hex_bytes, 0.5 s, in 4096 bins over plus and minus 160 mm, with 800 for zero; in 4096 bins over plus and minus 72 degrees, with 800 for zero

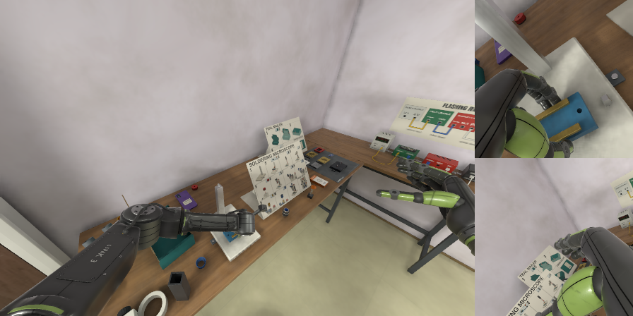R 371 240 291, -55 19 81, 75 -31 58, 96, tips 15 -12 123, 21 106 124, 4 106 125, -13 107 122, -28 104 102. L -13 649 422, 7 100 5, 60 0 -80, 47, tips 16 -16 124, 24 -77 125, 7 -77 125, -10 -42 56, -22 -42 51. Base. Head 6 32. Camera 694, 0 54 84, 100 0 0

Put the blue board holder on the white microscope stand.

8008008008008008000008008008008008008008008008008008008008008008007F67F884580080080085C7EF92683880E766819804765827800800800800800800800800800800800
